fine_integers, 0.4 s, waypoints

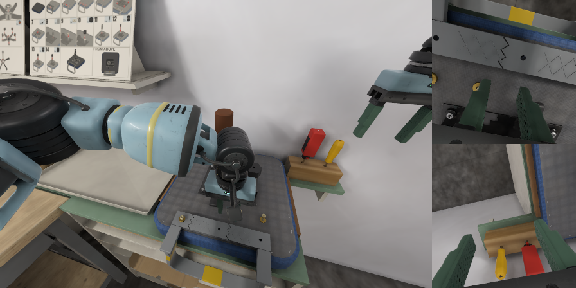R 457 -363 324, 2 1 -100, 24 97 1, 70. L 405 -34 111, 0 0 -100, 25 97 0, 32. Base. Head 0 35. Camera 185 0 487, 82 0 -57, 0 -100 0
45701,-36264,32439,3851,30978,139,6996,40532,-3377,11068,3901,31166,-44,3169,0,0,0,-1,6103

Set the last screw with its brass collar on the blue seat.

45674,-36285,32440,3858,30981,130,6996,40233,9818,12145,3896,31230,29,3169,-5,2,0,-18,6115
